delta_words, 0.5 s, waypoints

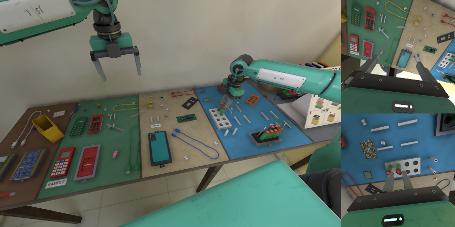R 286 459 502, 0 100 0, 20 0 -98, 25. L -171 239 414, 0 100 0, 94 0 33, 110. Base. Camera 558, 0 73 68, 100 0 0

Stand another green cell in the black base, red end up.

R down 22 near 1 tipaway 0 L left 1 B500500500
